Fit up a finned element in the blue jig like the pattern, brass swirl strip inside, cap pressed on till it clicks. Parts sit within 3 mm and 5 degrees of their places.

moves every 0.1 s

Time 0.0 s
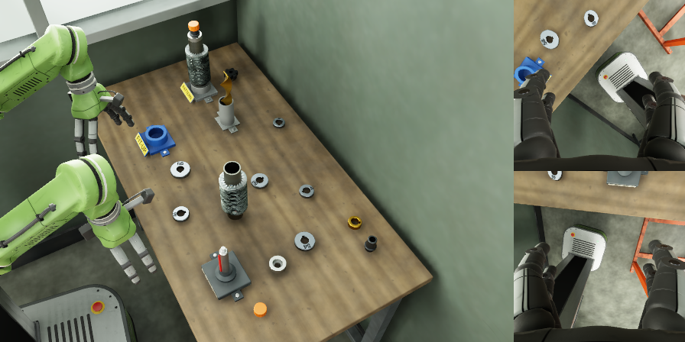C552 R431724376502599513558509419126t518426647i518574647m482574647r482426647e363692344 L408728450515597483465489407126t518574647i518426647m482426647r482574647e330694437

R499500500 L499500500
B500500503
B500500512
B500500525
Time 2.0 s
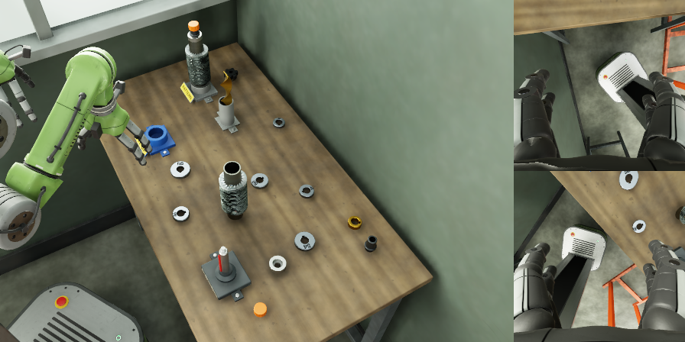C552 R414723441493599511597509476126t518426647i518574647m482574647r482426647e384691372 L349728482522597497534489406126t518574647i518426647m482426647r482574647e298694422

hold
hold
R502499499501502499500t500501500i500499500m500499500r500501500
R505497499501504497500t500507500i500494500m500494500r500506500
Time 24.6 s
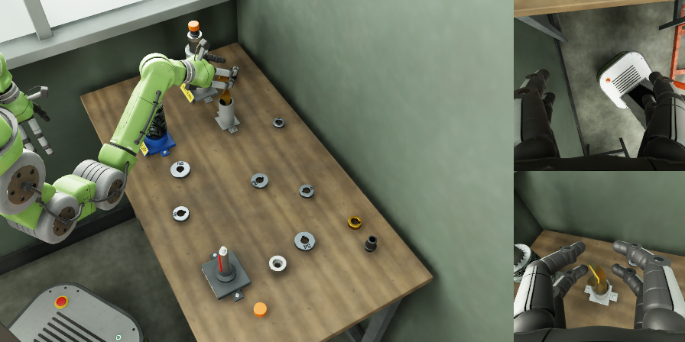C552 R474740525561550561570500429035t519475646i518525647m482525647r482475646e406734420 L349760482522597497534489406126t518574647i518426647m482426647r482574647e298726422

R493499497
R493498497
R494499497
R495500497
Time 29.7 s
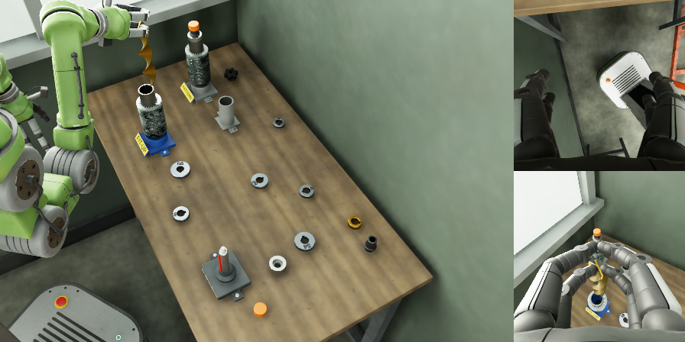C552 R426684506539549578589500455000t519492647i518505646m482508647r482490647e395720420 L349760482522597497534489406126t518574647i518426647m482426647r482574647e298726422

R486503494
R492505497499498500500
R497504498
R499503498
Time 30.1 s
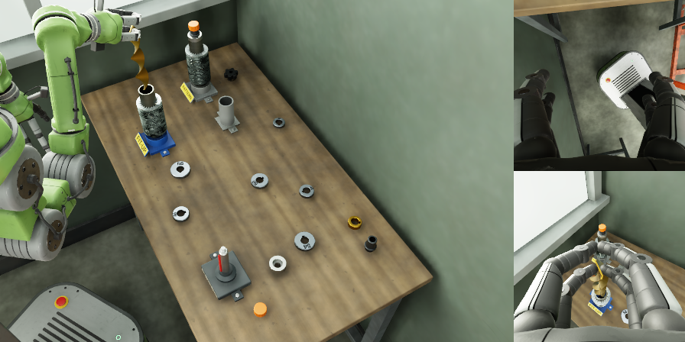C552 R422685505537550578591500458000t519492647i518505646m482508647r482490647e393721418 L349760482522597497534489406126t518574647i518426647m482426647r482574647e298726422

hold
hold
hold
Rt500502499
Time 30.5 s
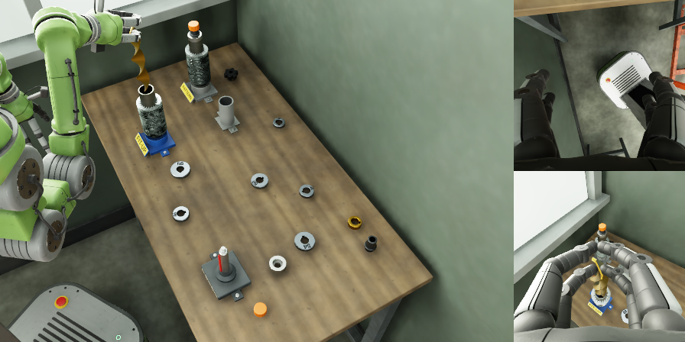C552 R422686505537550578591500458000t519492647i518505646m482508647r482490647e393721417 L349760482522597497534489406126t518574647i518426647m482426647r482574647e298726422

hold
hold
R500499498
hold
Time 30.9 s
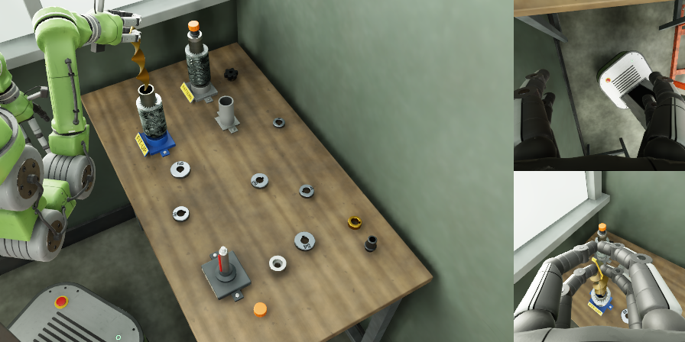C552 R422686505537550578591500458000t519492647i518505646m482508647r482490647e393721417 L349760482522597497534489406126t518574647i518426647m482426647r482574647e298726422

hold
hold
hold
hold
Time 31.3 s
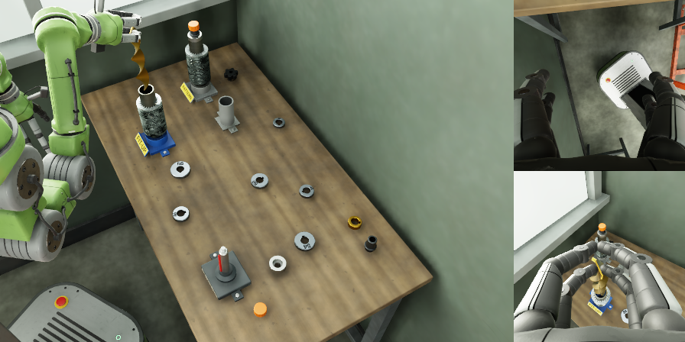C552 R422686505537550578591500458000t519492647i518505646m482508647r482490647e393721417 L349760482522597497534489406126t518574647i518426647m482426647r482574647e298726422

hold
hold
R500500499
R500502499
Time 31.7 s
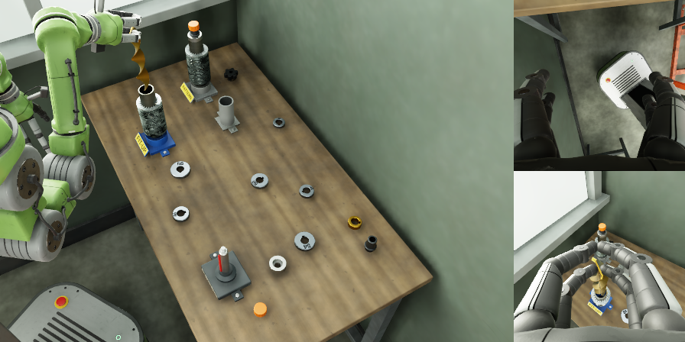C552 R422686505537550578591500458000t519492647i518505646m482508647r482490647e393721417 L349760482522597497534489406126t518574647i518426647m482426647r482574647e298726422

R500505499
R500507499
R500508498
R500507498
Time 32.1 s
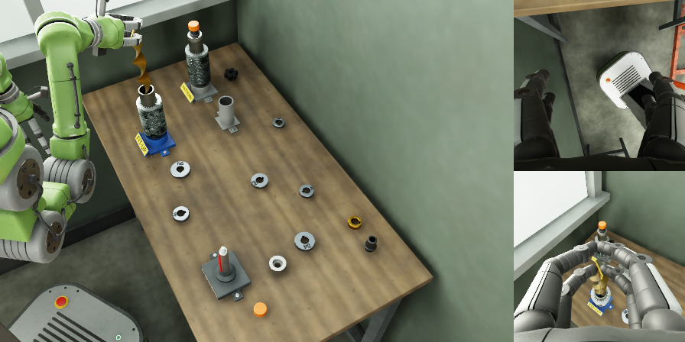C552 R422689505536550578591500458000t519492647i518505646m482508647r482490647e393723416 L349760482522597497534489406126t518574647i518426647m482426647r482574647e298726422

R500506499
R499505499
hold
hold
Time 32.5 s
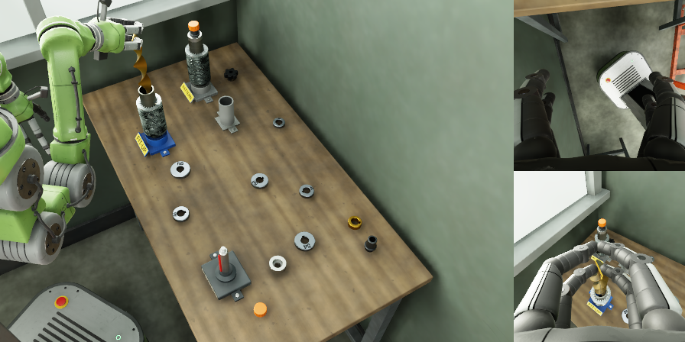C552 R422692505537550578591500458000t519492647i518505646m482508647r482490647e393725415 L349760482522597497534489406126t518574647i518426647m482426647r482574647e298726422

hold
hold
R500505499
R500514499
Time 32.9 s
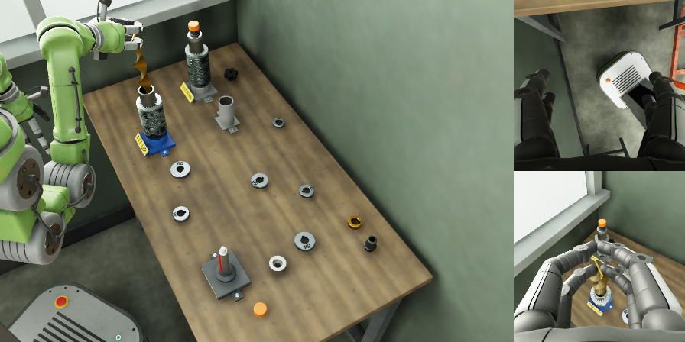C552 R422692505537550578591500458000t519492647i518505646m482508647r482490647e393726414 L349760482522597497534489406126t518574647i518426647m482426647r482574647e298726422

R500526499
R500537499
R500543499
R500545499
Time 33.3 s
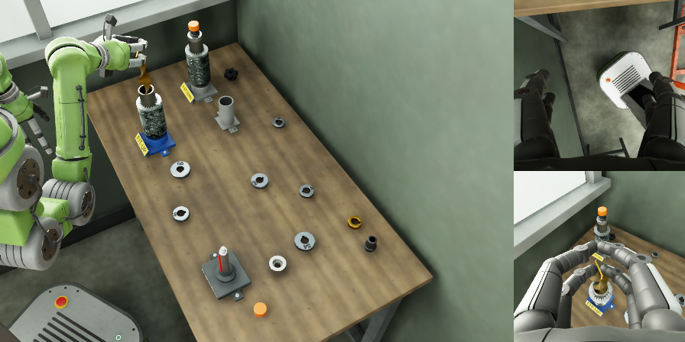C552 R422707505537550578591500458000t519492647i518505646m482508647r482490647e392734407 L349760482522597497534489406126t518574647i518426647m482426647r482574647e298726422

R500546499
R500544499t500502499
R500537499
R500529499
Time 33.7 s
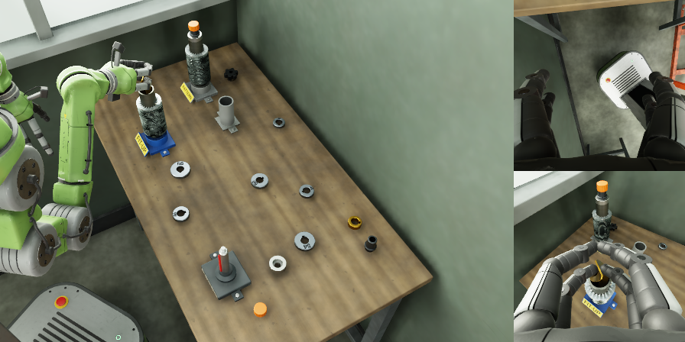C552 R422725505537550578591500458000t519492646i518504646m482508647r482490647e390742397 L349760482522597497534489406126t518574647i518426647m482426647r482574647e298726422

R500518499
R499509499
hold
hold
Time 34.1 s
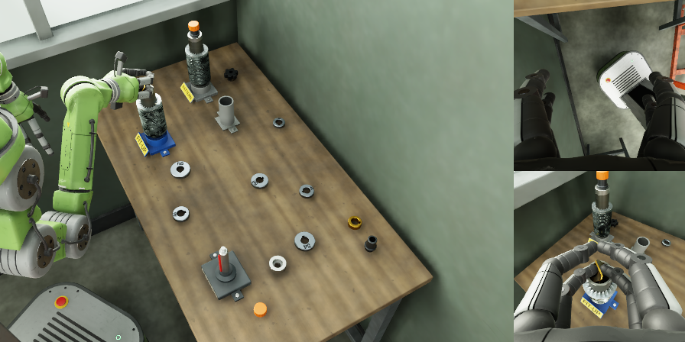C552 R422731505537550578591500458000t519491646i518504646m482508647r482490647e390744394 L349760482522597497534489406126t518574647i518426647m482426647r482574647e298726422

R500499498
hold
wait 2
Rt500500499i500499499m500496498r500504498
Rt500494499i500507500m500503499r500498499
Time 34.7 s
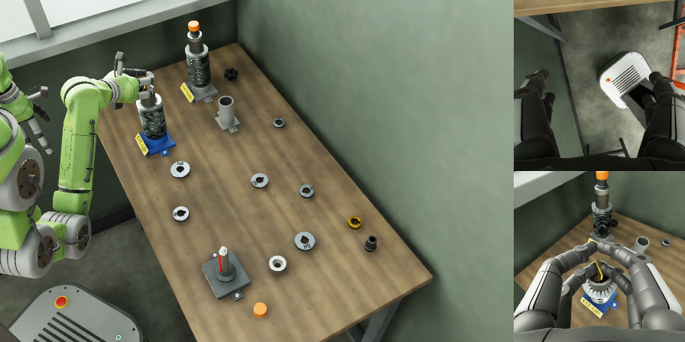C552 R422731505537550578591500458000t519491646i518505646m482508647r482490647e390744394 L349760482522597497534489406126t518574647i518426647m482426647r482574647e298726422

Rt500488500i500515501m500511500r500492500
Rt500487501i500517501m500513500r500490500
Rt500492501m500511501r500491501
Rm500506500r500495500
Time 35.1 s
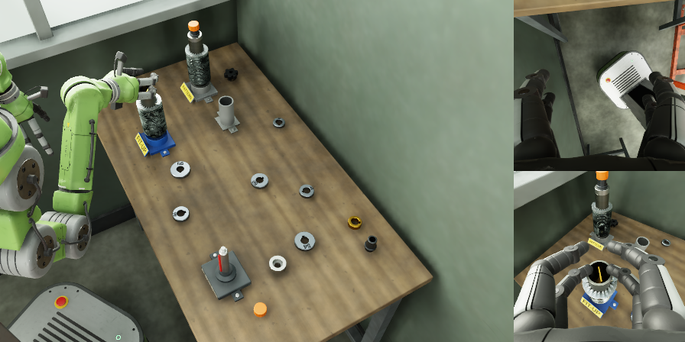C552 R422731505537550578591500458026t519478647i518520647m482519647r482481647e390744394 L349760482522597497534489406126t518574647i518426647m482426647r482574647e298726422

Ri500502500
hold
R500497499t500495500i500505500m500505500r500493500
R501493498500501501500t500490500i500510500m500511500r500486500
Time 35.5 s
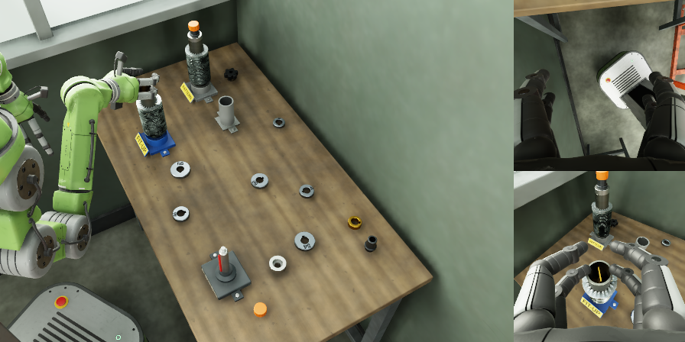C552 R422730505537550578591500458030t519477647i518523647m482522647r482478646e390744394 L349760482522597497534489406126t518574647i518426647m482426647r482574647e298726422

R506490494500503501500t500485500i500515500m500516500r500482500
R513489488500505501500t500486500i500515500m500516500r500485500
R522493481500509502500
R531501474499512503500t500495500
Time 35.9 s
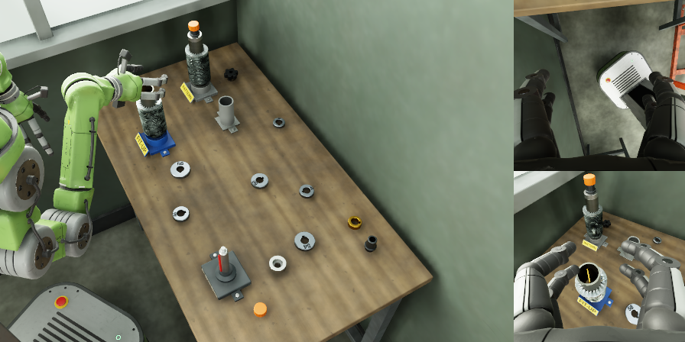C552 R426727502540551576588501453059t519462647i518537647m482538647r482462647e390743394 L349760482522597497534489406126t518574647i518426647m482426647r482574647e298726422

R536509469498515503500m500502500
R539513467498516504500
R539516466498516504500
R539518465498516504500
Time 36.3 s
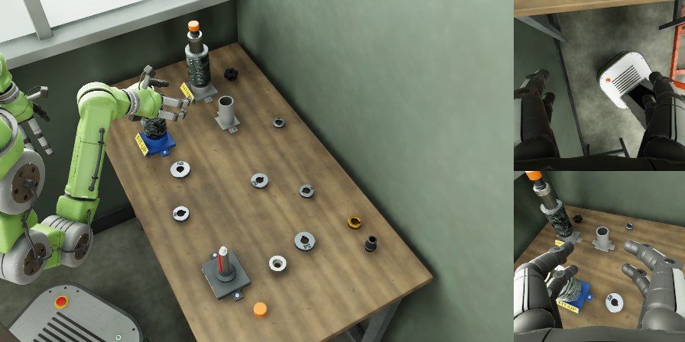C552 R444732487553556564574505433066t519459647i518540647m482541647r482459647e391743389 L349760482522597497534489406126t518574647i518426647m482426647r482574647e298726422

R537518465498517503500
R537517465499517503500
R536518464498517503500
R535518462498516504500
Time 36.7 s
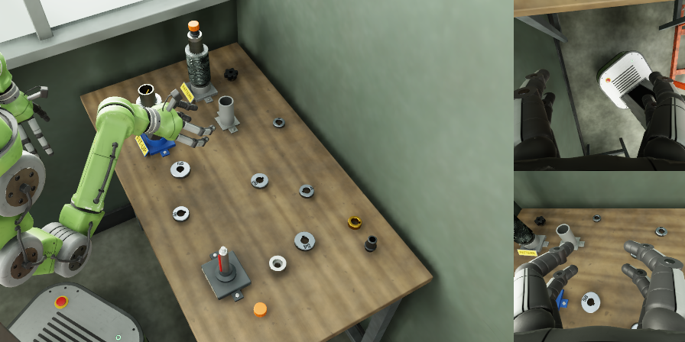C552 R461740472564560548556507417066t519459647i518541647m482541647r482459647e390745385 L349760482522597497534489406126t518574647i518426647m482426647r482574647e298726422

R534518462498516504500
R533518461498517504500
R532518461498517503500
R531518460498516503500
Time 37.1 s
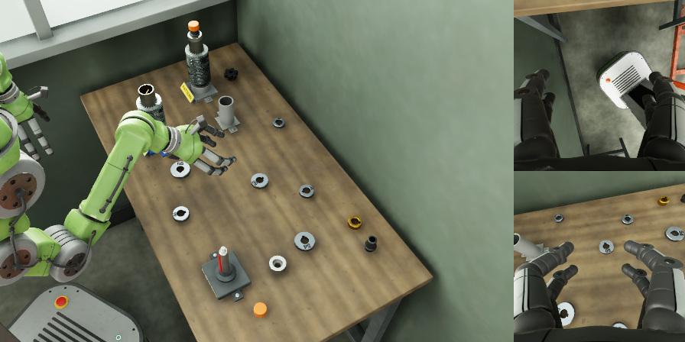C552 R476748455569565531535508407066t519459647i518541647m482541647r482459647e391745383 L349760482522597497534489406126t518574647i518426647m482426647r482574647e298726422

R530517458498516504500
R529517458498517504500
R528517457498517503500
R527517456498516503500
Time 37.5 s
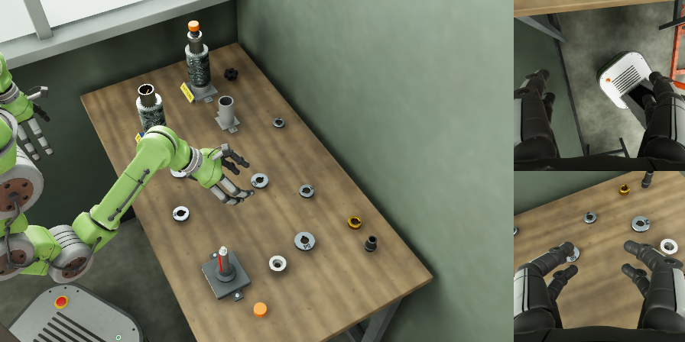C552 R488756437571570513511507401066t519459647i518541647m482541647r482459647e392746383 L349760482522597497534489406126t518574647i518426647m482426647r482574647e298726422

R526518456498516504500
R525518456498516504500
R524517455498516503500
R524517454498516503500
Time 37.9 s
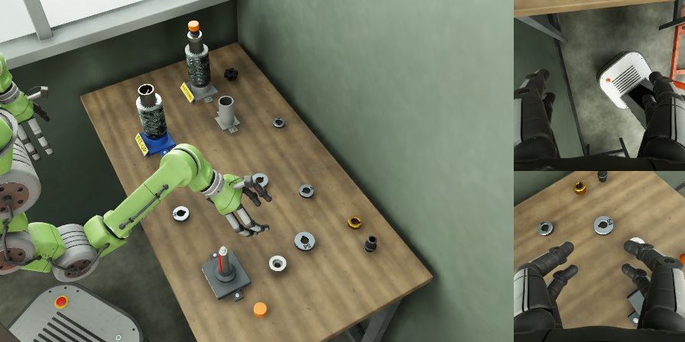C552 R500764417567574495488504401066t519459647i518541647m482541647r482459647e396746384 L349760482522597497534489406126t518574647i518426647m482426647r482574647e298726422

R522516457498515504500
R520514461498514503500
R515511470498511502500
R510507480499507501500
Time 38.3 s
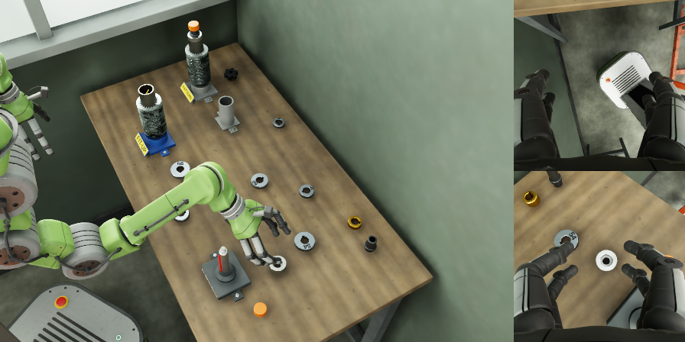C552 R508771401561577481469501405066t519459647i518541647m482541647r482459647e402746385 L349760482522597497534489406126t518574647i518426647m482426647r482574647e298726422

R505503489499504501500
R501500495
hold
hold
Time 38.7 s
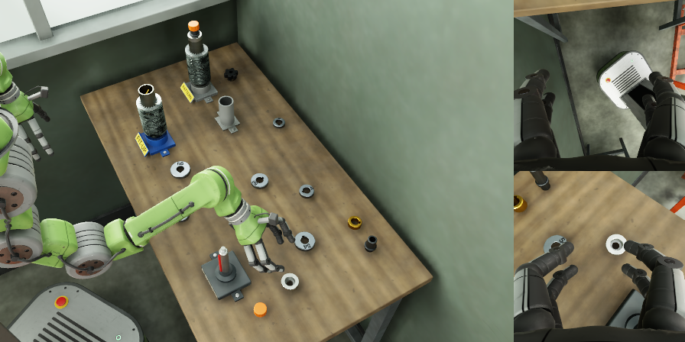C552 R510772398560577478465500406066t519459647i518541647m482541647r482459647e403745385 L349760482522597497534489406126t518574647i518426647m482426647r482574647e298726422

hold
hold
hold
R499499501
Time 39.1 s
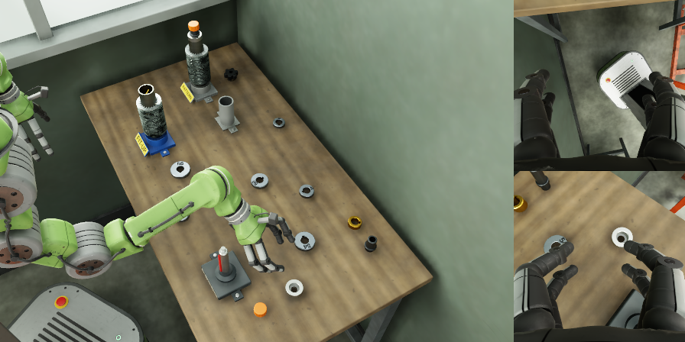C552 R510772398560577478465500406066t519459647i518541647m482541647r482459647e403745385 L349760482522597497534489406126t518574647i518426647m482426647r482574647e298726422

hold
hold
hold
R500499498500502499500
R502499497500504499500
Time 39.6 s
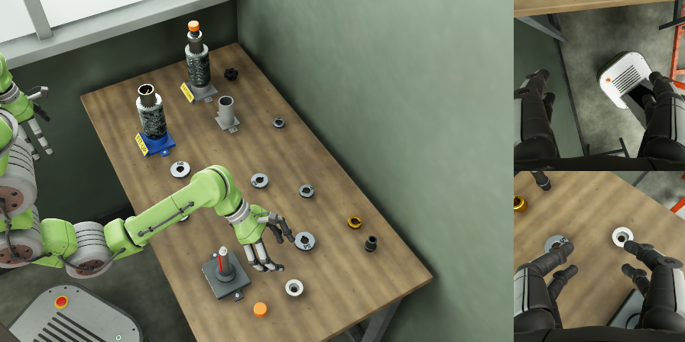C552 R510772398560577478465500406066t519459647i518541647m482541647r482459647e403745385 L349760482522597497534489406126t518574647i518426647m482426647r482574647e298726422

R503499494499508498500
R505499490498511498500
R507499488498514497500
R507500486498516497500
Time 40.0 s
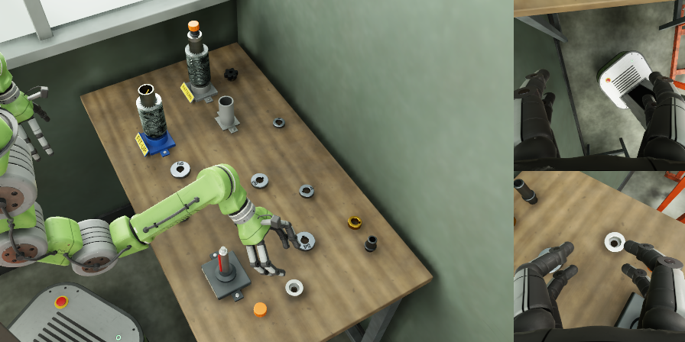C552 R512772394558575467451499413066t519459647i518541647m482541647r482459647e407745387 L349760482522597497534489406126t518574647i518426647m482426647r482574647e298726422

R508499486498516497500
R508498486498516497500
R508499485497516496500
R507499485497516497500
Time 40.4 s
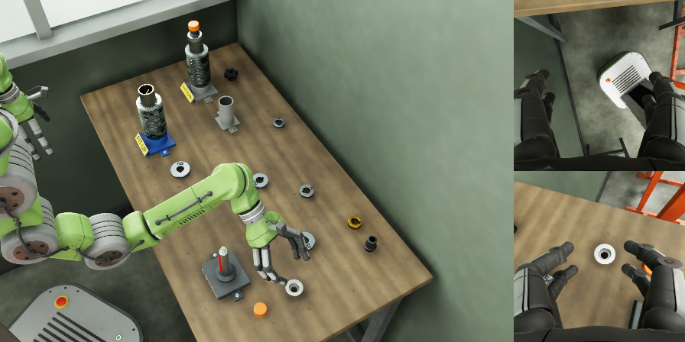C552 R516772387551571451431500427066t519459647i518541647m482541647r482459647e414743390 L349760482522597497534489406126t518574647i518426647m482426647r482574647e298726422

R507499487498515497500
R506499489498513497500
R504499492499509498500
R502498495499506499500
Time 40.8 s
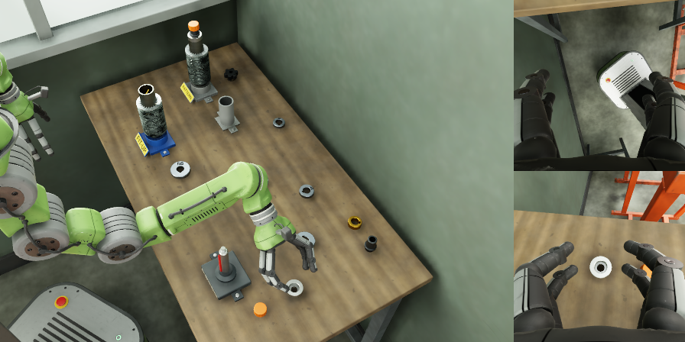C552 R519771383544567440419501441066t519459647i518541647m482541647r482459647e420741392 L349760482522597497534489406126t518574647i518426647m482426647r482574647e298726422

hold
R499499499
hold
hold
R500504498t500503500i500497500m500497500r500503500
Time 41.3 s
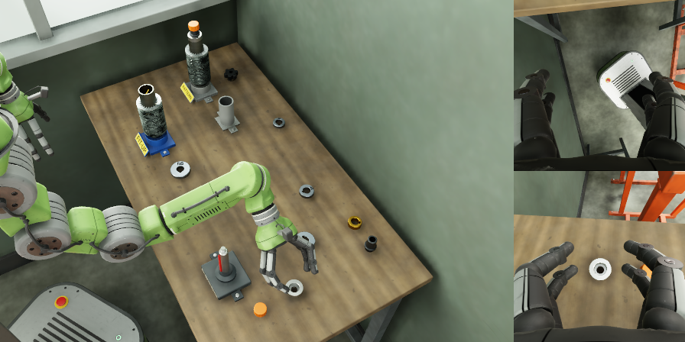C552 R519771382542567439418500443066t519459647i518541647m482541647r482459647e421740392 L349760482522597497534489406126t518574647i518426647m482426647r482574647e298726422

R501509496t500505500i500495500m500495500r500505500
R502515495t500505500
R502518496500499500500t500501500i500498500m500498500r500502500
R500518497t500511498i500485497m500485497r500515497
